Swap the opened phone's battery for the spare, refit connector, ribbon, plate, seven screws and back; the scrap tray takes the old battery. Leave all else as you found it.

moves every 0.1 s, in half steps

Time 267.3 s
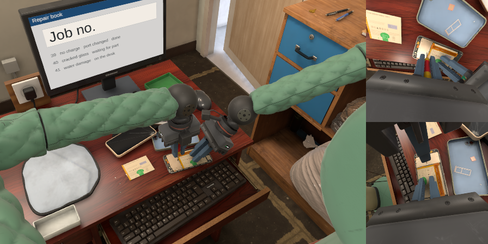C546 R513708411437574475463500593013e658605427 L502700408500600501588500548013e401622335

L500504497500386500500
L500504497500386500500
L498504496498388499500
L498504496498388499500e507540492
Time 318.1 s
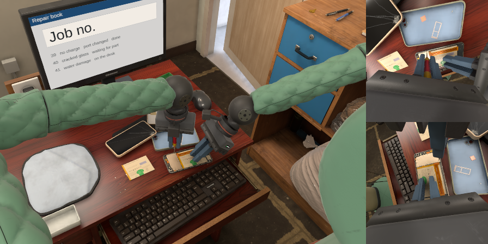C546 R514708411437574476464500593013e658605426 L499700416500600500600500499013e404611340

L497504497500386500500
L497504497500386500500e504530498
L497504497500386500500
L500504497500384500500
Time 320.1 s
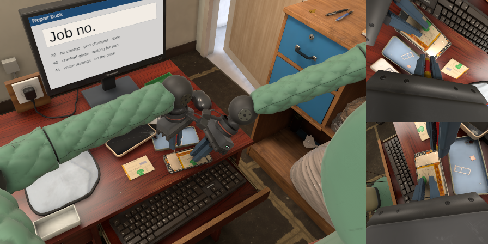C546 R514708411437574476464500593013e658605426 L499700416500600500442500419013e405640332

L498498499498424499500
L500494497500474500500
L500492497500534500500
L498494496501584498500
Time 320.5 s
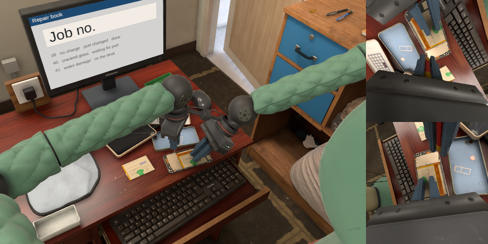C546 R514708411437574475464500593013e658605426 L499699416501600499461500408013e405642331

L497496497501608498500e497466513
L498496499501612498500
L500496497500614500500e501464517
L500498497500612500500
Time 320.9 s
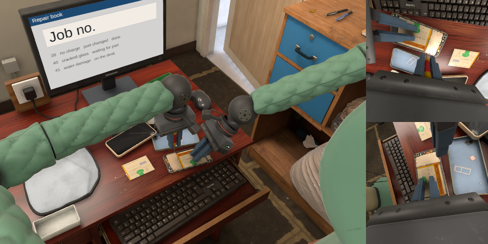C546 R514708411437574475464500593013e658605426 L499699416501600499407500464013e404635333

L498496499500610500500
L500498497500612500500e502472513
L500496497501614498500
L498496499501612498500e502470513
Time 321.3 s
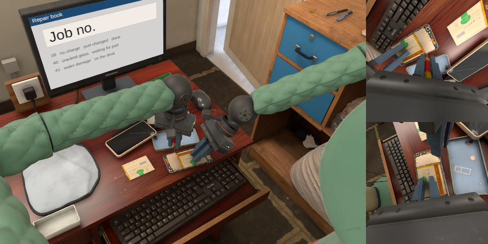C546 R514708411437574475464500593013e658605426 L499699416500600499410501543013e403628335

L498498499501612498500
L498496499502614501500
L500498497502614501500e506480511
L498496499500614500500
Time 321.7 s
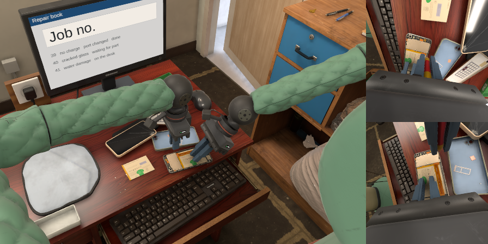C546 R514708411437574475464500593013e658605426 L498699416500600500470500595013e403622336

L498496499501614498500e505480510
L500498497501614498500
L500498497501612498500e505480510
L501498498501614498500
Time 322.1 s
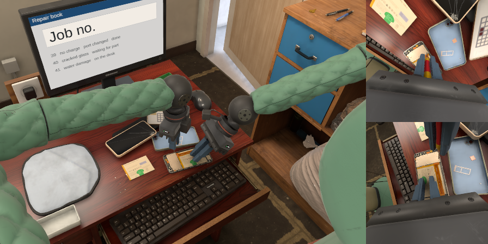C546 R514708411437574475464500593013e658605426 L498699416501600500549500587013e403617337

L500496500502614501500
L500496500503614500500e508486509
L500496497501612498500
L500498497500610500500
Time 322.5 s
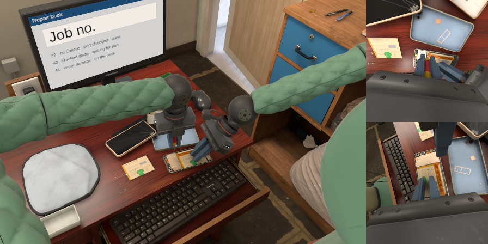C546 R514708411437574475464500593013e658605426 L498699416501600500598499522013e403612338

L500498497503608500500e508488509
L501498498501576498500
L500498497500534500500
L500502497
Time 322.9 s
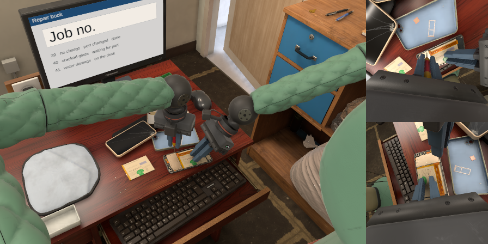C546 R514708411437574475464500593013e658605426 L499699416501600500595499469013e403610339

hold
L500500497
L500500497500500503500
hold
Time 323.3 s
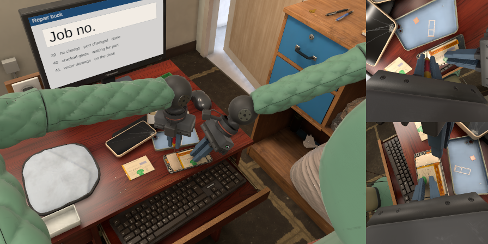C546 R514708411437574475464500593013e658605426 L499700416500600500595500468013e404610340

hold
hold
L498496499500500497500
L498494499
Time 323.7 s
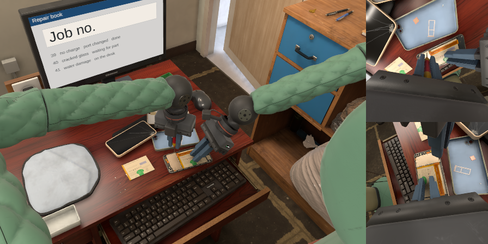C546 R514708411437574475464500593013e658605426 L498700416501600500595499468013e404610340

hold
L501498496
hold
L500500497
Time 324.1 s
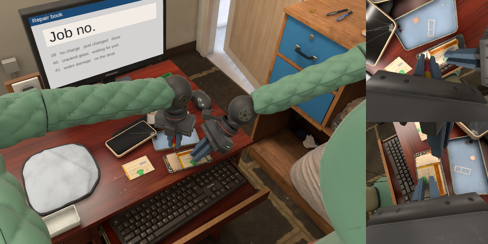C546 R514708411437574475464500593013e658605426 L499700416501600500595499468013e404610339

hold
L500500497502500501500
hold
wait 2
L498496499
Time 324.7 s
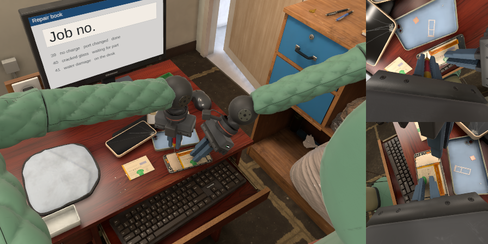C546 R514708411437574476464500593013e658605426 L499700416500600501595500468013e404610339

L498494499500500497500
hold
L500498497500500500500
hold
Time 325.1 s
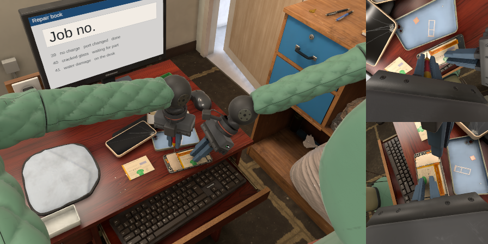C546 R514708411437574475464500593013e658605426 L498700416501600501595499468013e403610339

L501500498
hold
L500500497
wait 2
L500498497499500502500
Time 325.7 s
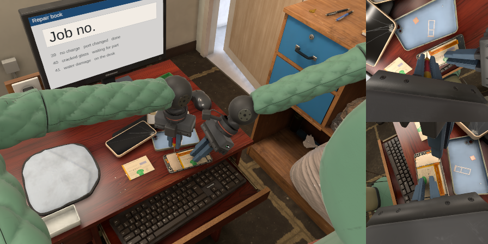C546 R514708411437574475464500593013e658605426 L499700416501600501595499468013e403610339

hold
hold
hold
L498502499500454500500
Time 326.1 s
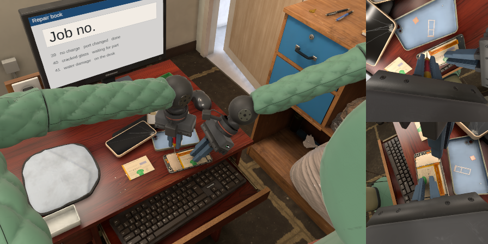C546 R514708411437574475464500593013e658605426 L499700416500600500595500468013e404610340

L498504499500408500500e503522500
L500504497500388500500
L500504497500388500500
L500504497500388500500e504528498
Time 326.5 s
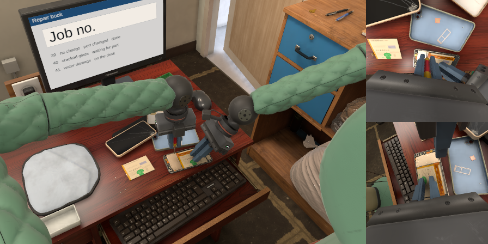C546 R514708411437574476464500593013e658605426 L499700416500600500595500530013e403614339

L500504497500386500500
L500504497500386500500
L500504497500388500500e504530498
L500504497500388500500
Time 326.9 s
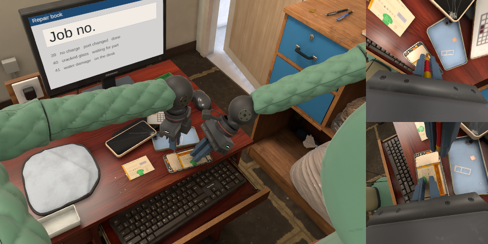C546 R514708411437574476464500593013e658605426 L499700416499600500534500594013e403618338

L500504497500386500500
L500504497500384500500e505538494
L498504496500386500500
L500504497500388500500e505536494
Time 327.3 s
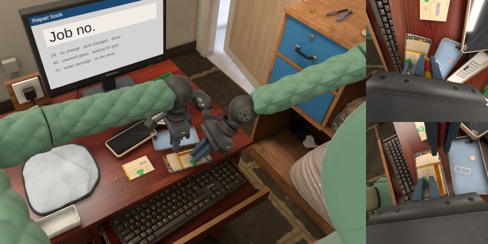C546 R514708411437574475464500593013e658605426 L499700416499600500454500589013e403624336

L500504497498388499500
L500504497498384499500e505536494
L500504497501386498500
L500504497500388500500
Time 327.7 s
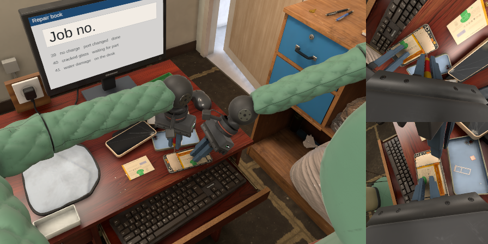C546 R514708411437574475464500593013e658605426 L499700416500600499404500528013e404630334

L500504497500386500500e508538494
L500504497500388500500
L500504497500388500500
L500504497500386500500e511544491
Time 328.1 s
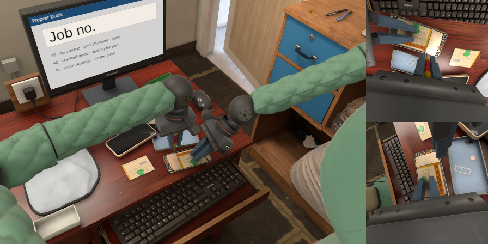C546 R514708411437574475464500593013e658605426 L499700416500600499410500457013e405637333

L500504497500384497500
L500502497500390497500e512542489
L500498497500426500500
L500494497500480500500
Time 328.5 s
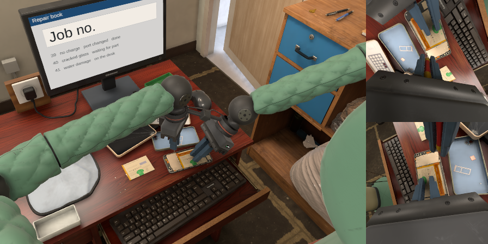C546 R514708411437574475464500593013e658605426 L499700416501600500470500405013e406644330

L500492497500540500500
L498492499500586500500
L498496499500608500500e497464516
L498496499501612498500
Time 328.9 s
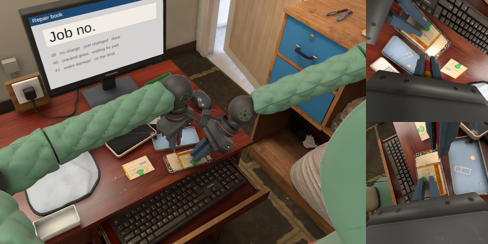C546 R514708411437574475464500593013e658605426 L499699416500600499427500431013e405639332

L498496499501612498500
L500496497500610500500e501466514
L500498497500612500500
L498496499500610500500
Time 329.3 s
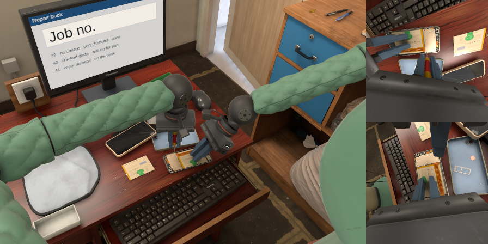C546 R514708411437574475464500593013e658605426 L499699416500600499400500506013e404631334

L498498496500612500500e502474513
L498496499501614498500
L498496499501612498500e504476511
L498496499500614500500
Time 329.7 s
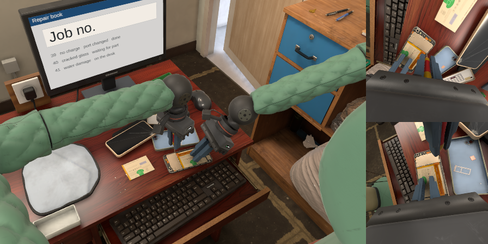C546 R514708411437574475464500593013e658605426 L498699416500600499436501577013e403626335

L500498497500614500500e505474512
L500498497501614498500
L498496499503612500500
L498498499503612500500e505480510
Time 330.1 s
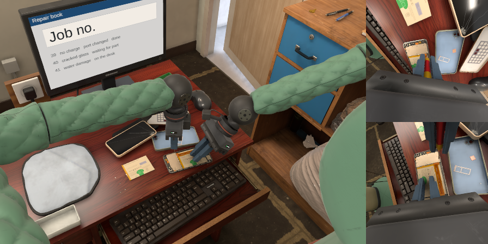C546 R514708411437574475464500593013e658605426 L498699416500600500514500599013e403620337

L500498500500612500500
L501496498500610500500
L501498498501614498500e506486508
L500496497501614498500
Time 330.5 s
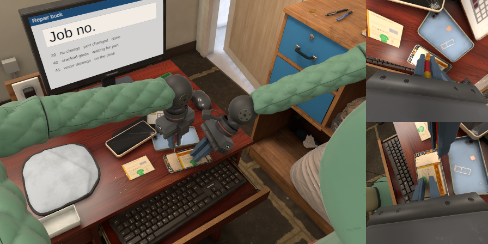C546 R514708411437574475464500593013e658605426 L499699416500600500582500558013e403615338

L500496497501612498500
L500498497503610500500e506488508
L500498497503608500500
L501498498500572500500
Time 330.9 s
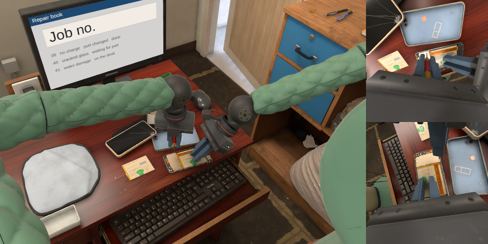C546 R514708411437574475464500593013e658605426 L498699416501600501598499481013e403611339

L501500498500528500500
hold
L500500497500500500500
L500500497
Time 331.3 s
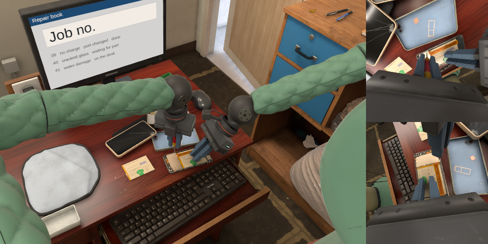C546 R514708411437574475464500593013e658605426 L499700416501600500595499468013e403611339

L500500497500500503500
hold
hold
hold
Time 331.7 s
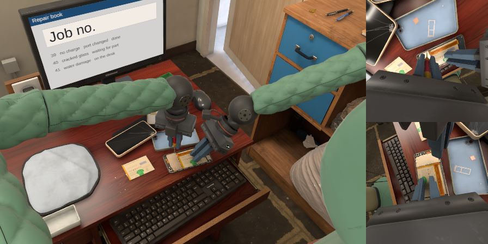C546 R514708411437574475464500593013e658605426 L499700416500600500595500468013e404611340

L498502499501454498500e504514501
L498504499501410498500
L498504499500390500500e503526500
L498504499500386500500
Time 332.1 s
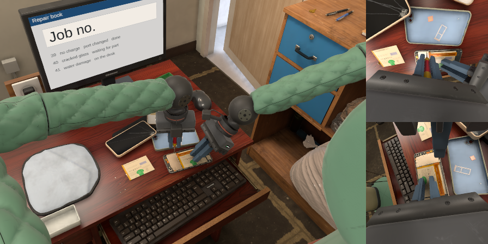C546 R514708411437574476464500593013e658605426 L499700416500600501600500509013e403613339

L498504499500388500500
L497504497500384500500e504532495
L497504497500384500500
L500504497500384500500e506526500
